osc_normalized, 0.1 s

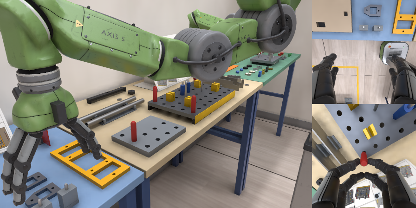R 577 -427 988, 0 0 -100, 50 87 0, 14, tips 19 -15 146, 18 15 146, -18 6 143, -18 -7 143. L 255 585 1053, 0 0 -100, 0 -100 0, 126, tips 18 74 147, 18 -74 147, -18 -74 147, -18 74 147. Base. Camera -111 759 1322, 58 -72 -38, -78 -63 -1

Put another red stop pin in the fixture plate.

[0.001, 0.010, -0.003, 0.000, 0.000, 0.000, 1.00, 0.000, 0.000, 0.000, 0.000, 0.000, 0.000, 0.000, 0.000, 0.000, 0.000, 0.000, 0.000, 0.000, 0.000, 0.000, 0.000, 0.000, 0.000, -1.00, 0.000, 0.000, 0.000, 0.000, 0.000, 0.000, 0.000, 0.000, 0.000, 0.000, 0.000, 0.000, 0.000, 0.000, 0.000]
